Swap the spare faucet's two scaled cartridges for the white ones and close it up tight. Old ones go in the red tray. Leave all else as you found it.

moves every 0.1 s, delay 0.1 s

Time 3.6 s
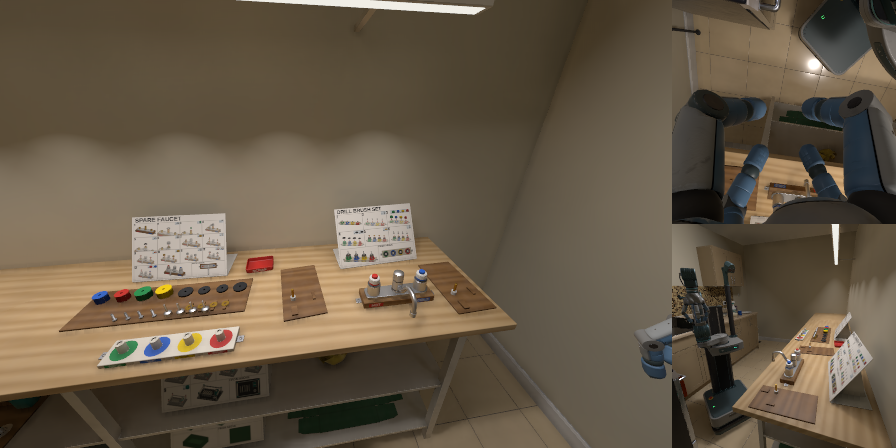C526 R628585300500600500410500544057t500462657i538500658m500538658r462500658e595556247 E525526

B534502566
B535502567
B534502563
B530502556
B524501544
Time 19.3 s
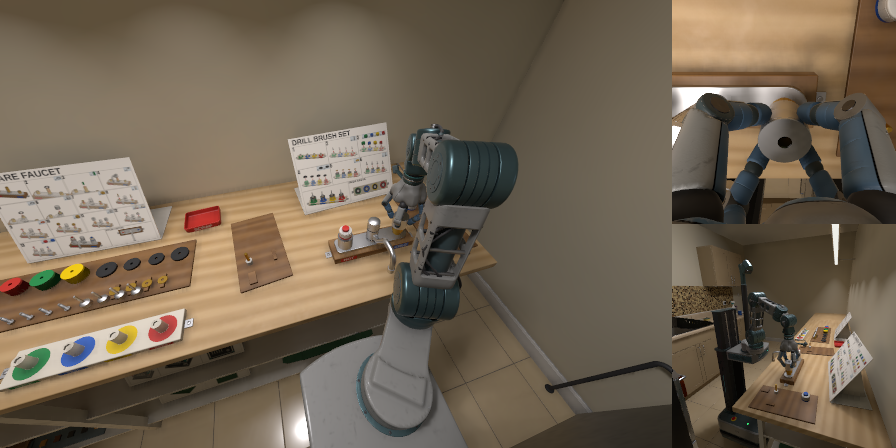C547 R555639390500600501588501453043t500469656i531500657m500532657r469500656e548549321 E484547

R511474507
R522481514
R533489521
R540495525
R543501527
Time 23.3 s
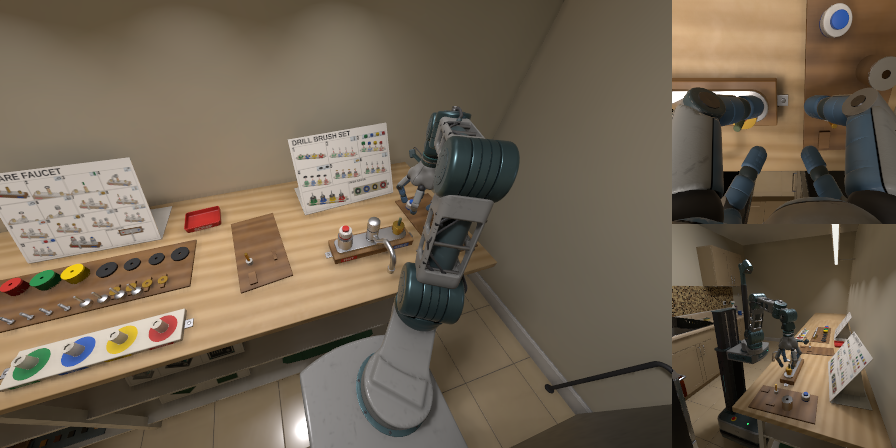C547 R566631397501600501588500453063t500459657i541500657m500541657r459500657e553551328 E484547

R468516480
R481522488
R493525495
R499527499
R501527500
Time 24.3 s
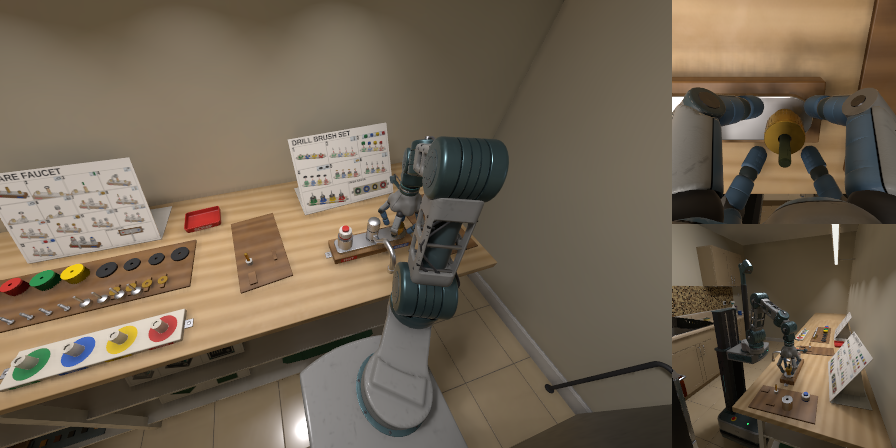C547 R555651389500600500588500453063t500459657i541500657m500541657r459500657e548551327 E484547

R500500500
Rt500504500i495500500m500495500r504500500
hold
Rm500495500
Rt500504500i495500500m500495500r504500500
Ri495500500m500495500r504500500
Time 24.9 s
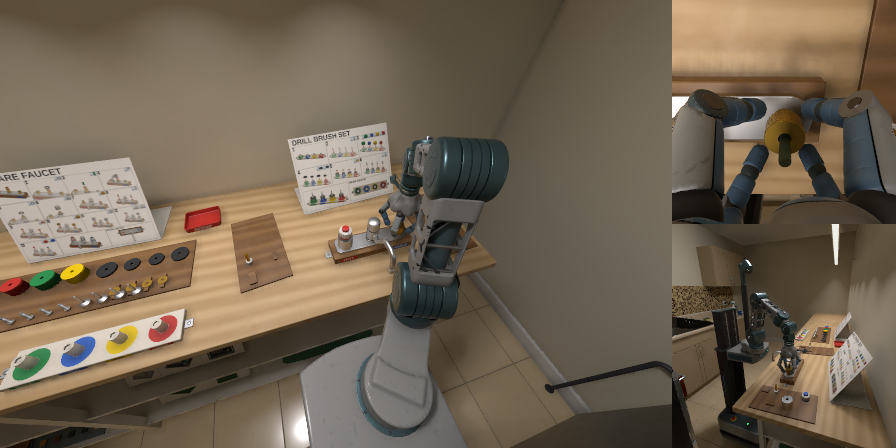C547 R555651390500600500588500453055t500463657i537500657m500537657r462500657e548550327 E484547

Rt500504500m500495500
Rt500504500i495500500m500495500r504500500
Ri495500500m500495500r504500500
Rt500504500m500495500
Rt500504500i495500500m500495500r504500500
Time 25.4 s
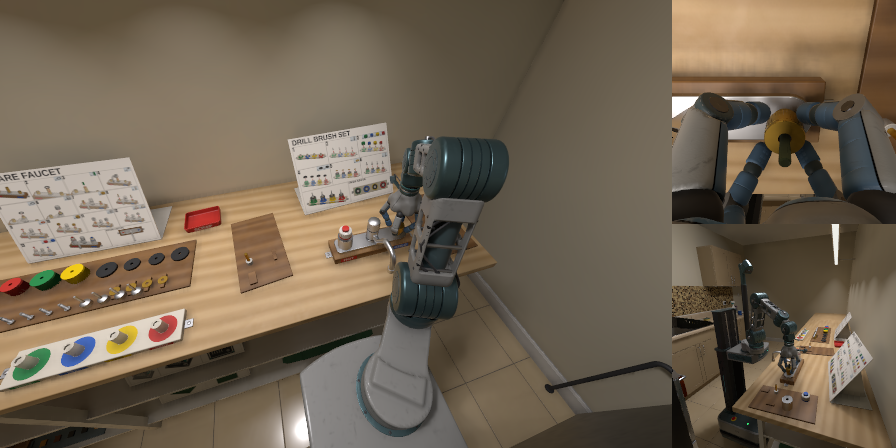C547 R555651390500600500588500453042t500468657i530500657m500530657r468500657e548550327 E484547

Ri500500501m500500499r504500501
Rt500504501i501500500m500501500
Rt500499500r504500500
Ri500500499r505500500
Rt500502499i498500499m500498499r502500499
Rt500510497i486500495m500487495r512500495
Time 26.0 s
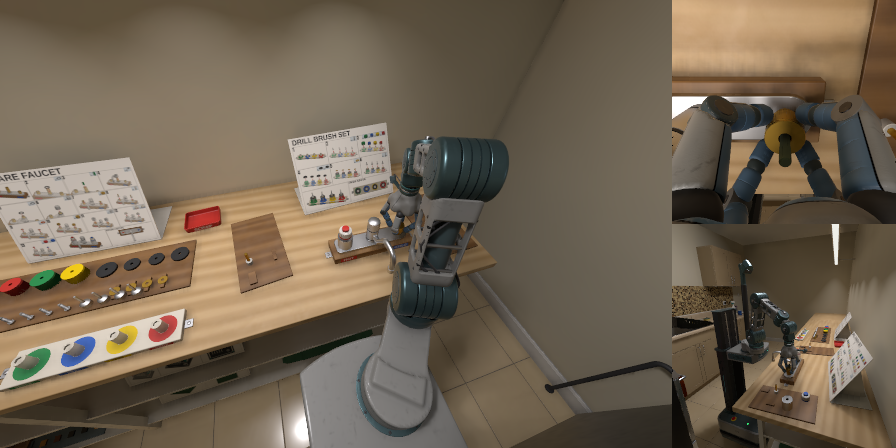C547 R555651389500600500588500453039t500471657i530500658m500529658r473500658e548550327 E484547

Rt500517493i476500489m500476489r523500488
Rt500518492i472500486m500472486r528500485
R501500500500496500500
R500499500500477500500e507501499
R500499500500455500500r526500486
R500499500500444500500t500518492i471500485m500472485r528500485
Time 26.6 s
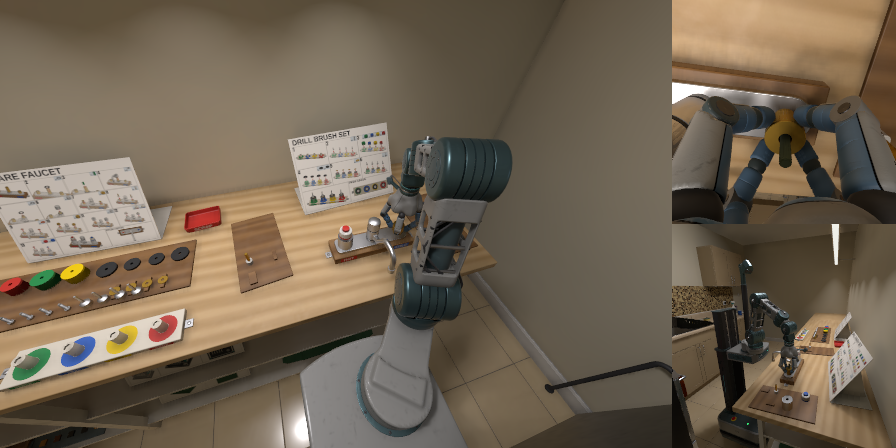C547 R555651389500600500596500474033t500474657i527500657m500527657r475500657e549551326 E484547

R500499500500442500500t500521490i468500482m500469482r531500482
R500499500500442500500t500523488i465500479m500465479r535500479
R500499501500442500500t500524487i464500478m500464478r536500477
R500499501500442500500
R500499501500442500500
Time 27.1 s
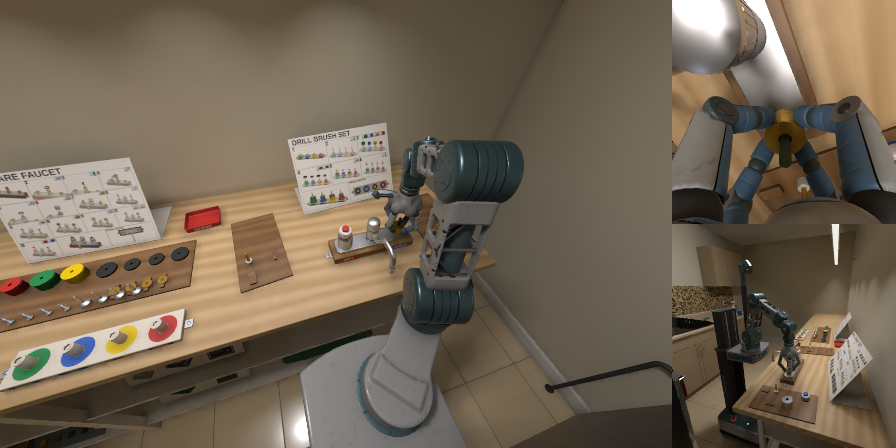C547 R555651389500600500570500571033t500475656i527500657m500527657r475500657e553551326 E484547

R499499501500442500500
R499499500500442500500
R499499500500442500500e508503499
R499499500500442500500
R499499500500442500500
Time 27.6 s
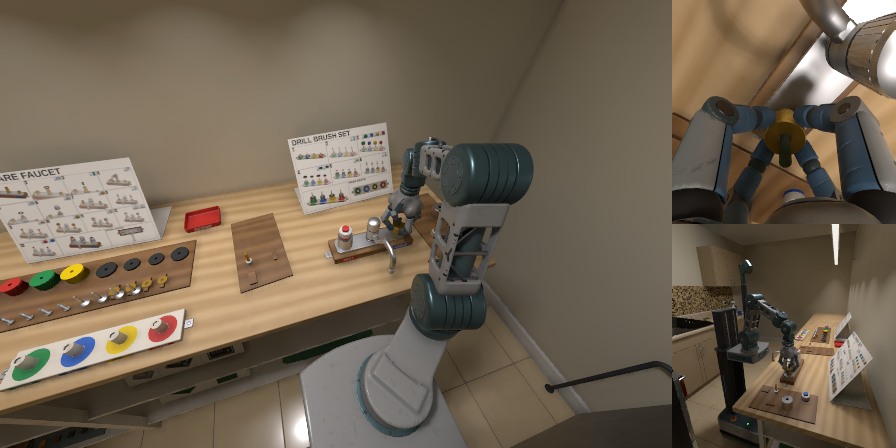C547 R555651389500600500473500596033t500475656i527500657m500527657r475500657e556552325 E484547

R499499500500442500500
R499499500500442500500
R499499499500442500500
R498499499500442500500
R499499499500442500500
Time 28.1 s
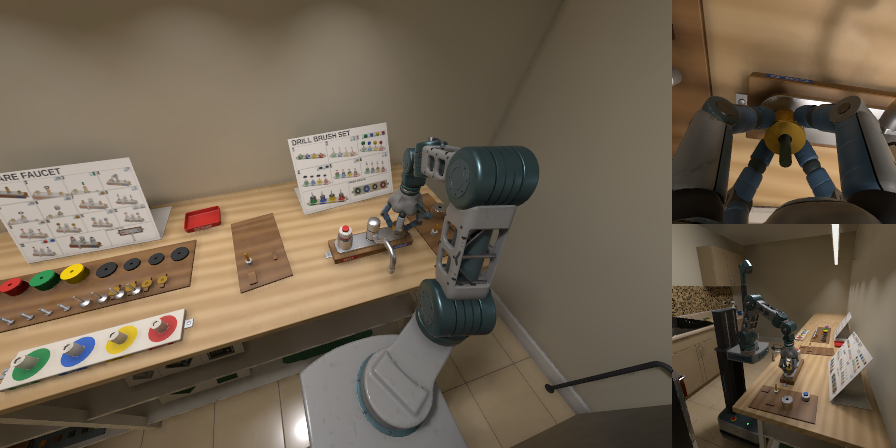C547 R555650390500600500403500524033t500475656i527500657m500527657r475500657e558553325 E484547

R499499499500442500500
R499499499501442499500
R499499499501442500500
R499499499500446500500
R499499499500465500500
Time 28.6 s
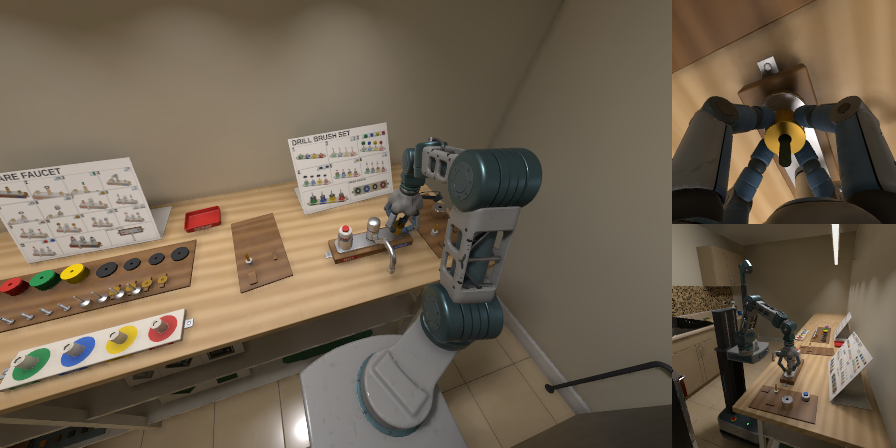C547 R555650390500600500431500427033t500475656i527500657m500527657r475500657e560554325 E484547

hold
R500499498500498500500
hold
hold
R500499499500502500500t500518491i471500485m499472485r528500485
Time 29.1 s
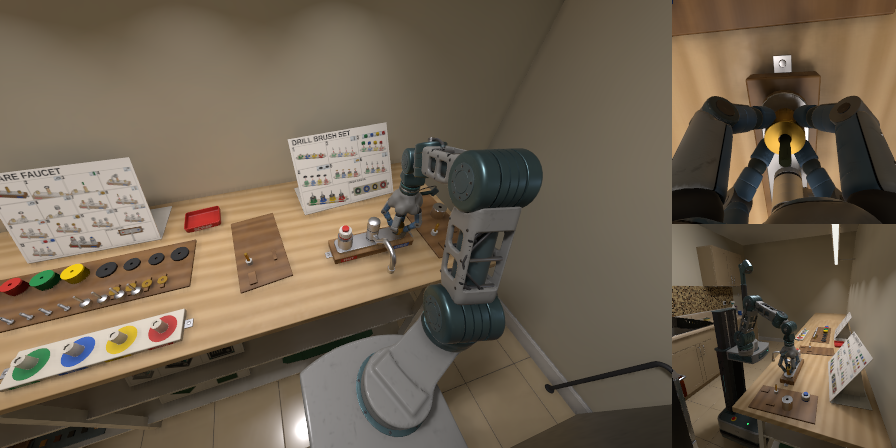C547 R555650390500600500449500414033t500475656i527500657m500527657r475500657e560554325 E484547

R500499499500504500500t500506498i490500496m500490496r510500496
R500499499500505500500t500499500i501500500m500501500r499500500
R500500499500508500500t500497500i503500500m500503500r497500500
R500500499500526500500t500495500i505500500m500505500r495500500
R500500499500546500500t500494500i506500500m500506500r493500500e501500499
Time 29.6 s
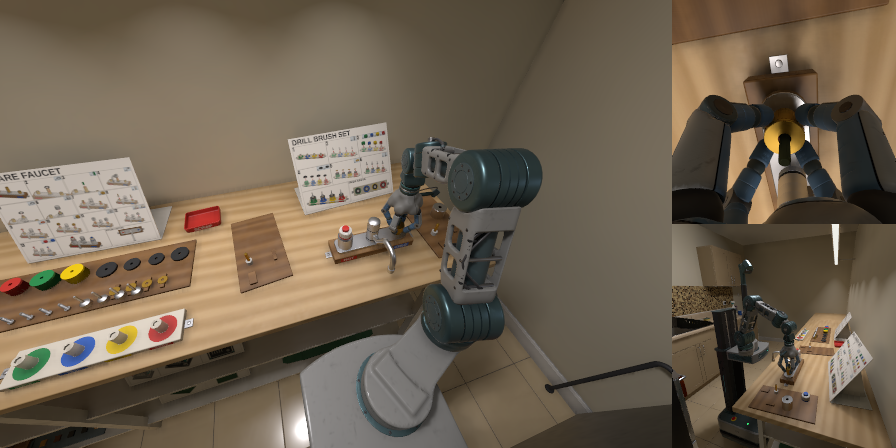C547 R555650390500600500439500421038t500471657i530500657m500529657r472500657e560554325 E484547

R500500500500556500500t500494500i504500500m500504500r494500500
R501500500500558500500t500497500r497500500
R500500500500558500500
R499499500500558500500t500501501
R500500500500558501500
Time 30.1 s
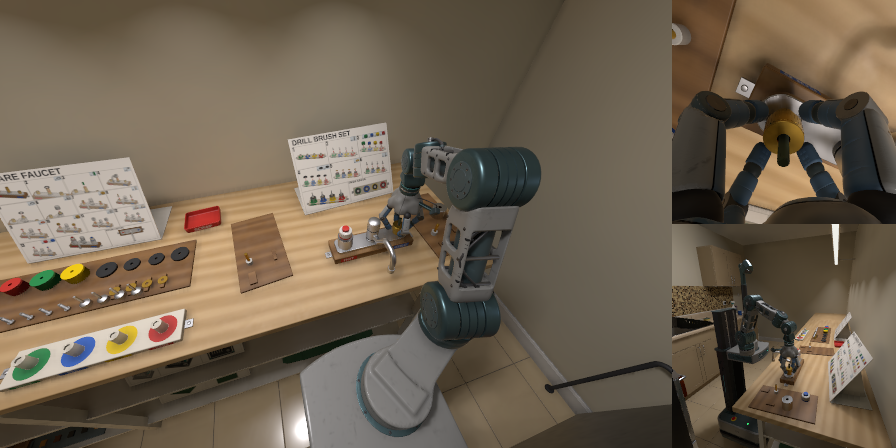C547 R555650389500600500400500510049t500465657i534500657m500534657r466500657e559553325 E484547

R500500501500558501500
R500500500500558500500
R500500500499558500500
R500500500500558500500
R500500500500558500500e498499500
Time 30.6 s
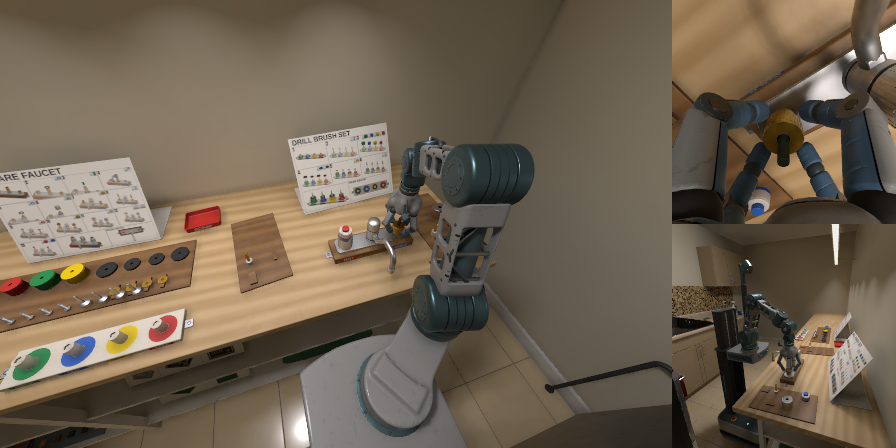C547 R555650390500600500460500592048t500466658i534500657m500534657r466500657e557552325 E484547

R500499500500558500500
R501500500500558501500
R500500500500557501500
R499500499500557500500
R500500500500558500500
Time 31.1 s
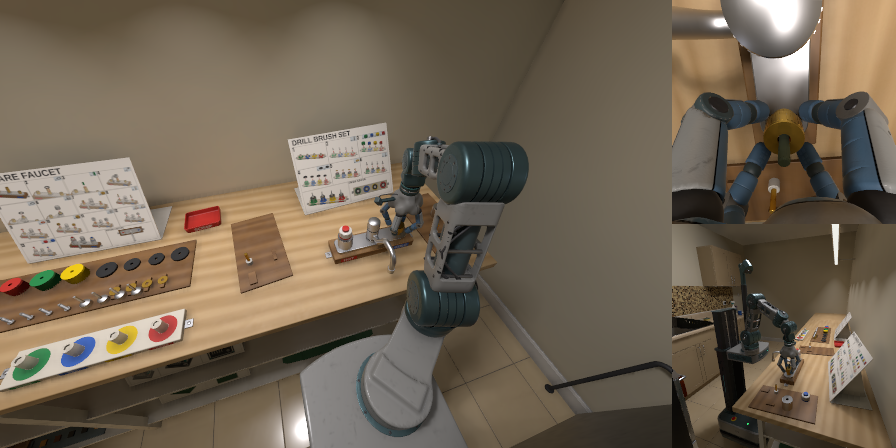C547 R555650389500600500560500580048t500466658i534500657m500534657r466500657e554551326 E484547

R500500500500558500500
R500500500500558500500
R500500500500558500500
R500500500500558500500e495500501
R500500500500558500500
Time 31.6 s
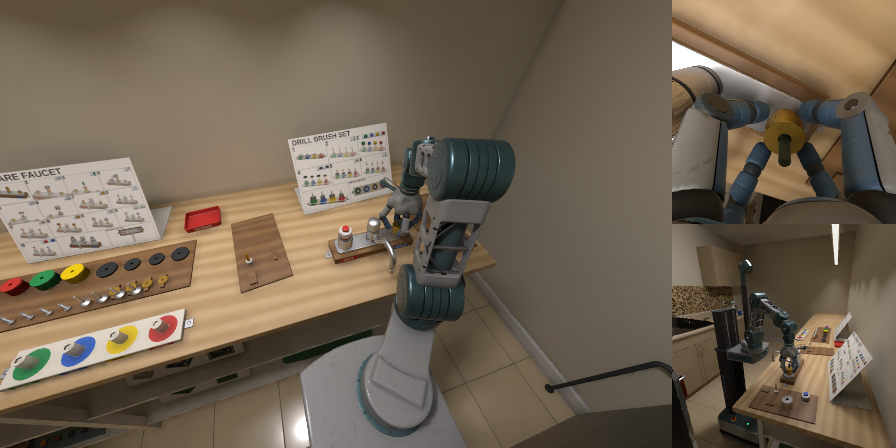C547 R555651390500600500599500486048t500466658i534500657m500534657r466500657e550551326 E484547

R501499500500558500500
R500500500500554500500
R499500500500534500500
R500500500500513500500
hold
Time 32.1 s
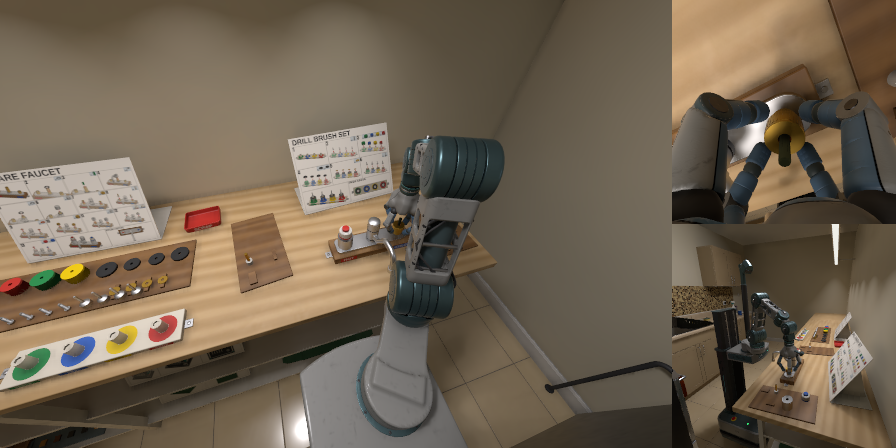C547 R555650390500600500556500417048t500466658i534500657m500534657r466500657e547550327 E484547

hold
R500500500500498500500t500506500i496500500m500496500r505500500
R500500500500496500500
R500500500500496500500t500506500i496500500m500496500r505500500
R500500500500496500500t500506500i496500500m500496500r505500500
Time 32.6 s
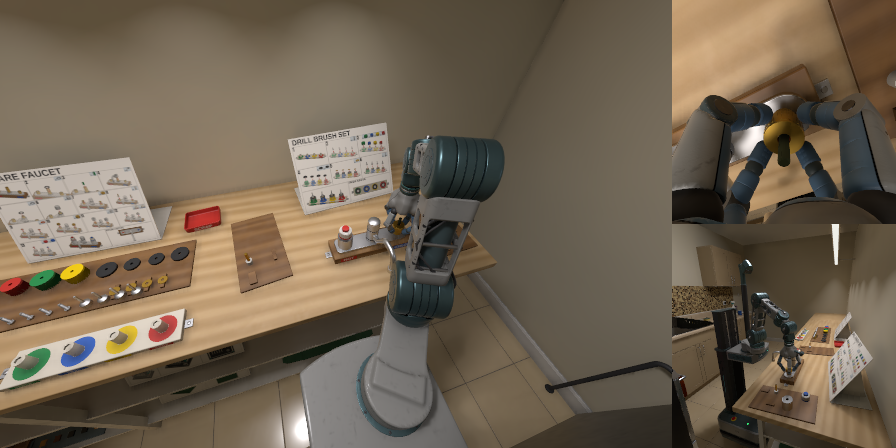C547 R555650390500600500559500419040t500471658i531500657m500531657r470500657e547550327 E484547

R500500499500497500500t500501499i496500500m500496500r505500500
R500500499500493500500t500500499i496500500m500501500r501500500
R500500499500474500500t500508497i493500497m500493497r507500497
R500500500500455500500t500518492i479500490m500479490r522500489
R500500500500445500500t500526487i467500481m500466481r534500480
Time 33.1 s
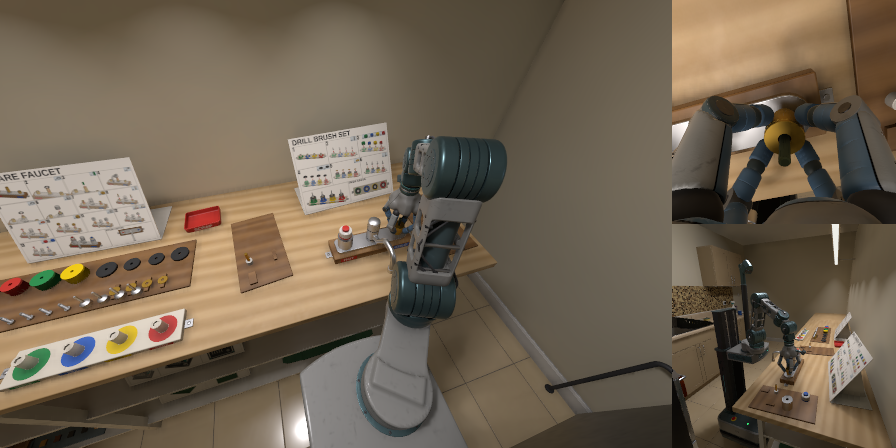C547 R555650390500600500578500438036t500473658i528500657m500529657r473500658e547550327 E484547

R501499500500443500500t500527485i464500478m500463478r537500477e511501498
R501499500500442500500t500526486r536500478
R501499500500442500500
R500499500500443500500
R500499500500443500500
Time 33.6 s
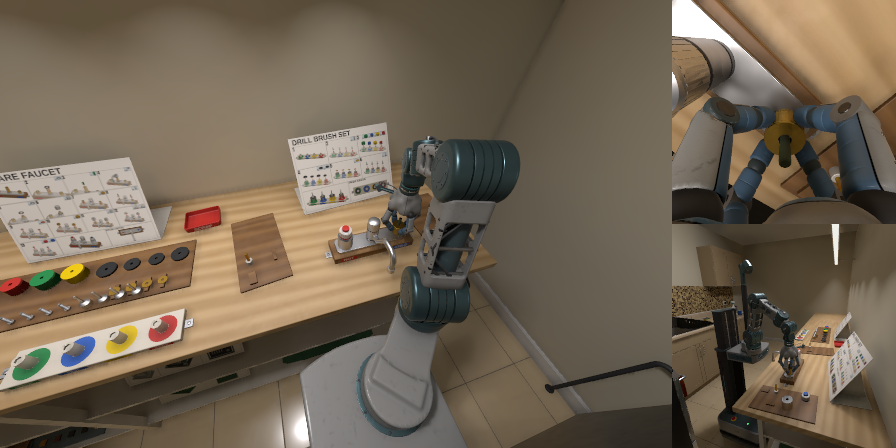C547 R555651389500600500593500537033t500475657i527500657m500527657r474500657e552551326 E484547

R500499500500442500500
R500499501500442500500
R500499501500443500500
R500499501500443500500
R500499501500442500500
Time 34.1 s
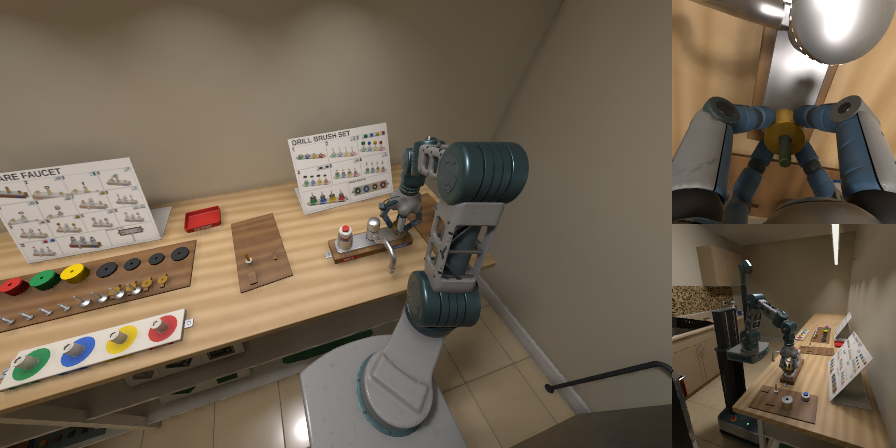C547 R555650389500600500515500599033t500475657i527500657m500527657r474500657e554552326 E484547

R499499500500442500500e509502498
R499499500500443500500
R499499500500443500500
R499499500500442500500
R499499500500442500500
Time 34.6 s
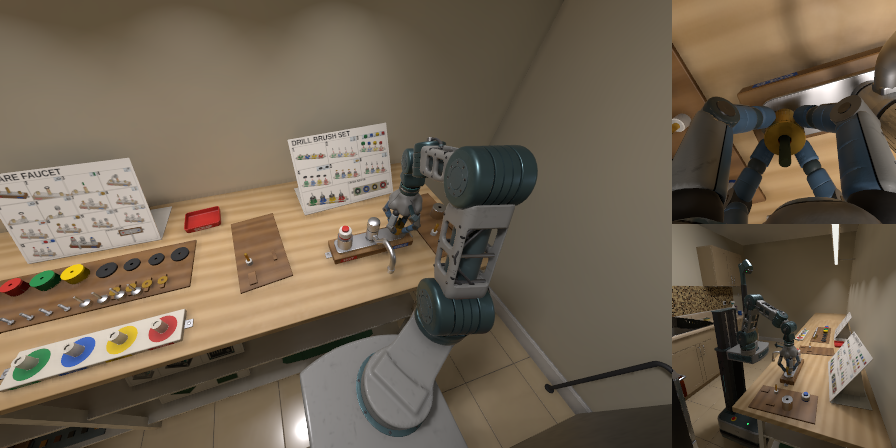C547 R555651389500600500422500562033t500475657i527500656m500527657r474500657e558553325 E484547

R499499500500442500500
R499499500500443500500
R499499499500443500500
R499499499500442500500
R499499499500442500500
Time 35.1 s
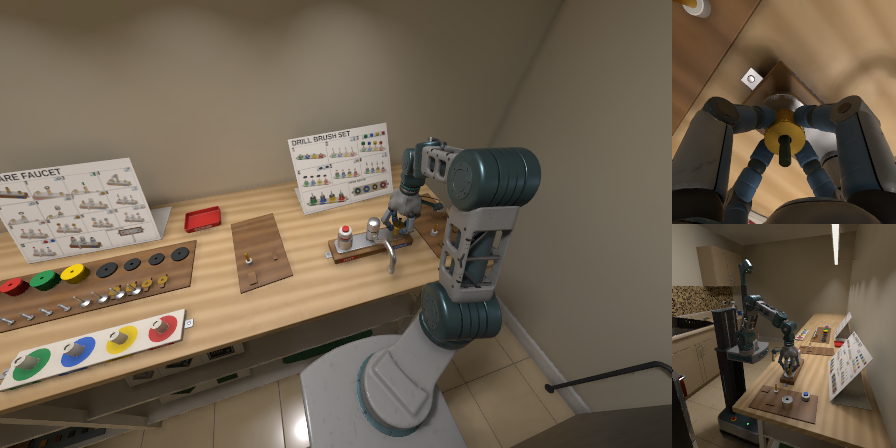C547 R555651390500600500407500463033t500475657i527500656m500527657r474500657e559554325 E484547

R499499499500446500500
R499499499500466500500
R499499499500487500500
hold
hold
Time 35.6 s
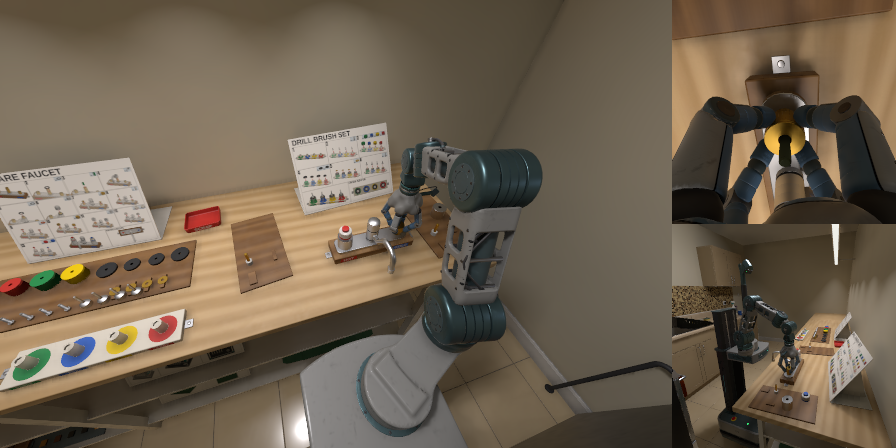C547 R555651390500600500446500416033t500475657i527500657m500527657r474500657e560554325 E484547

R499499499500502500500t500519491i472500485m500472485r528500485
R500499499500504500500t500507497i490500496m500490496r510500496
R500499499500504500500t500499500i501500500m500501500r499500500
R499499499500508500500t500497500i503500500m500503500r497500500
R500499499500526500500t500496500i505500500m500505500r495500500
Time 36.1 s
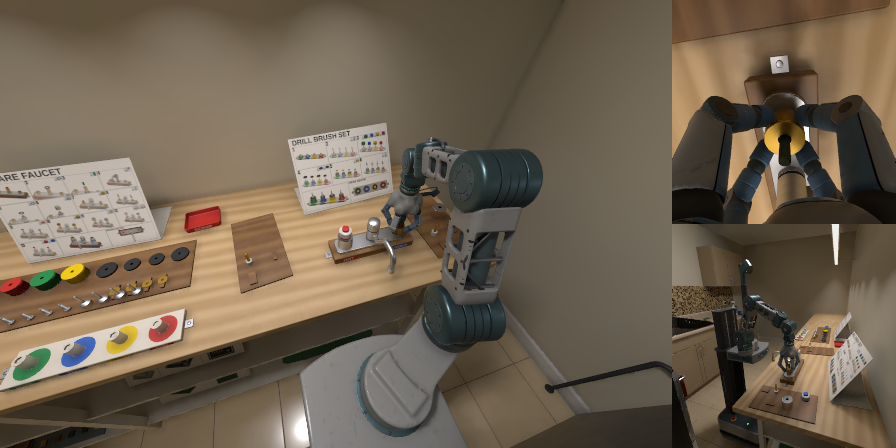C547 R555650390500600500441500419038t500472657i529500657m500529657r472500657e560554325 E484547

R500500499500546500500t500494500i506500500m500506500r494500500e500501499
R500500500500557500500i504500500m500503500
R500500500500558500500
R500500500500558501500
R500500500500558501500m500500501
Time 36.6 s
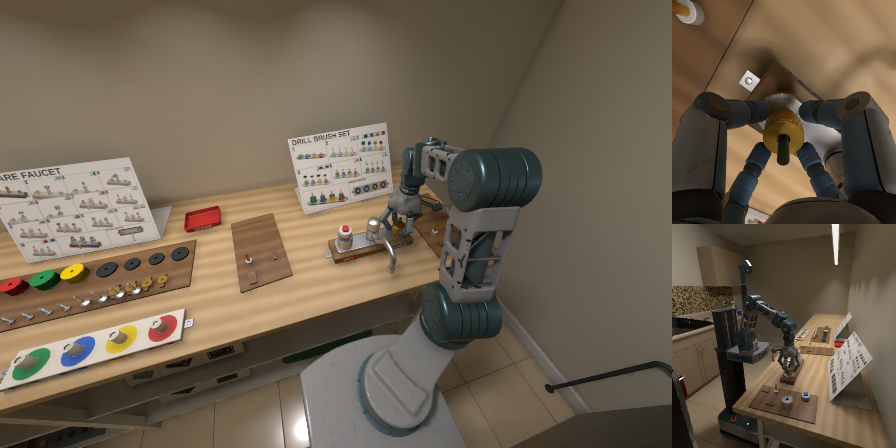C547 R555650390500600500400500491048t500466657i534500657m500534657r466500657e559553324 E484547

R500500500500558500500
R500500500499558500500
R500500500499558500500
R500500500500558500500
R499500500500558500500e498499500
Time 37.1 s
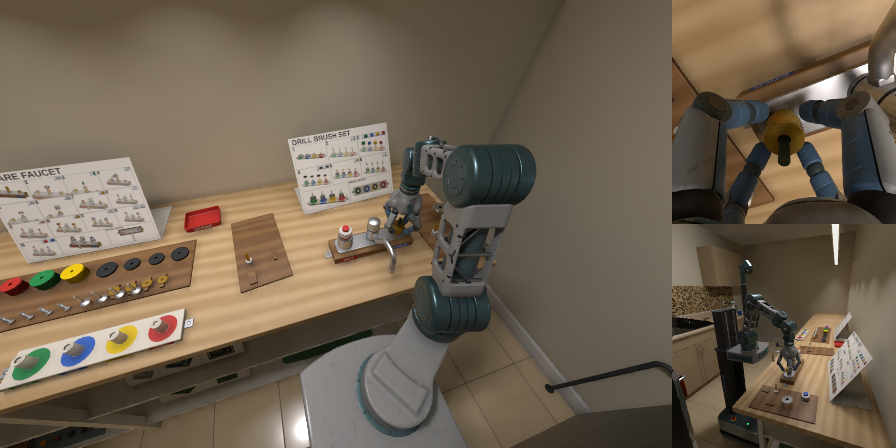C547 R555650389500600500444500583049t500466657i534500657m500534658r466500657e557552325 E484547

R500500500500558500500
R501500500500558500500
R500500500500558501500
R499499500500558501500
R500499500500558500500
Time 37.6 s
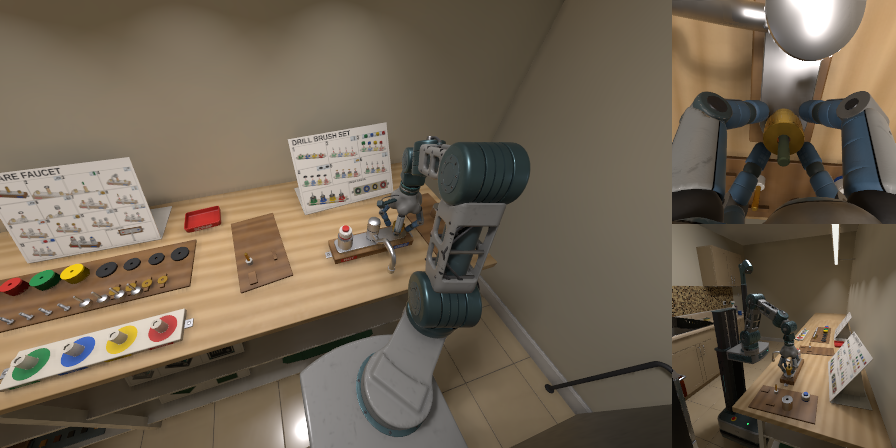C547 R555650390500600500545500589049t500466657i534500657m500534658r466500657e555552325 E484547

R500500500500558500500
R500500500500558500500
R500500500500558500500e495499501
R500500500500558500500
R500500500500558500500
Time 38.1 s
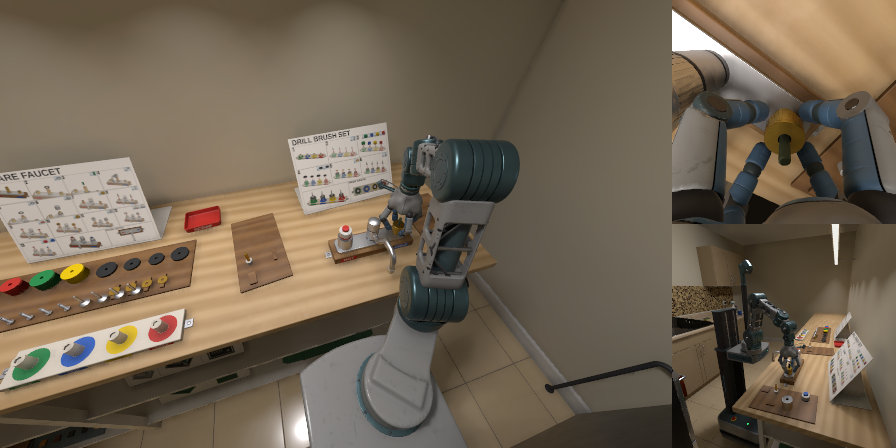C547 R555650390500600500600500504049t500466657i534500657m500534658r466500657e551551326 E484547

R500500500500558500500
R500500500500558500500
R500500500500554500500
R500500500500534500500
R499500500500513500500
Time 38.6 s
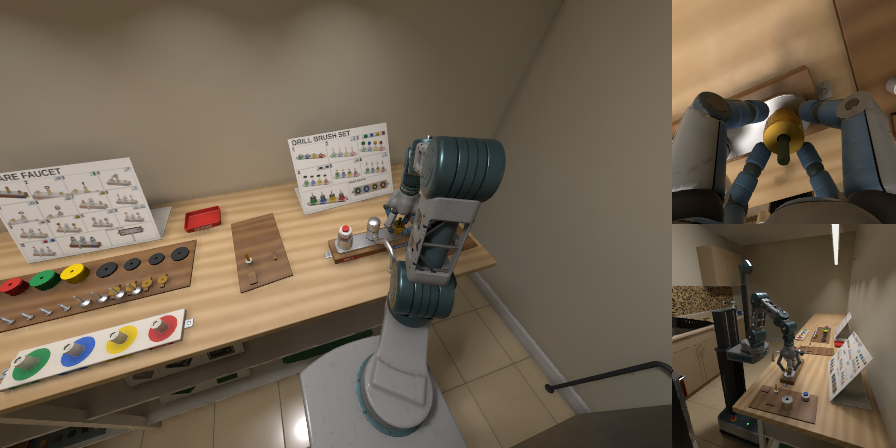C547 R555650390500600500557501418049t500466657i534500657m500534658r466500657e547550327 E484547

hold
hold
R500500500500498500500t500505500i496500501m500494500r505500500
R500500500500497500500
R500500500500496500500t500505500i496500500m500494499
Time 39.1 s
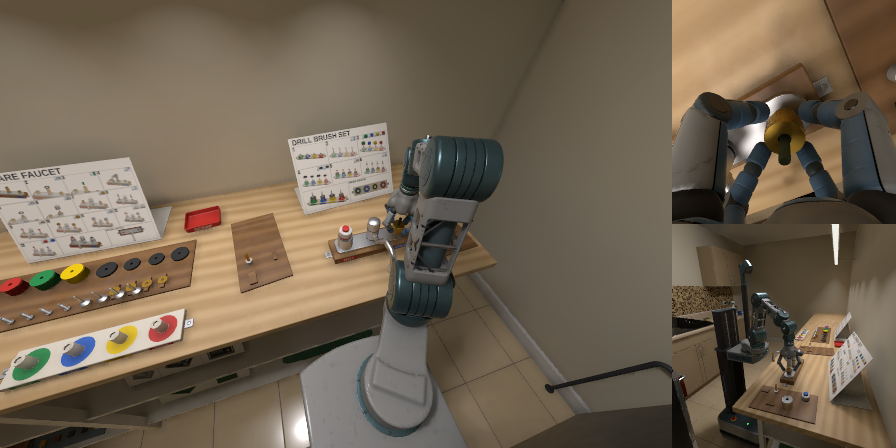C547 R555650390500600500554501416044t500468657i533500657m500531658r468500657e546550327 E484547

R500499500500496500500t500505500i495500500m500494500r505500500
R500499500500496500500t500505500i494500500m500499500r505500500
R500500500500493500500t500499500r505500500e505500499
R500500500500475500500t500505498i492500497m500490496r507500497
R501500500500455500500t500515493i478500489m500474488r521500490
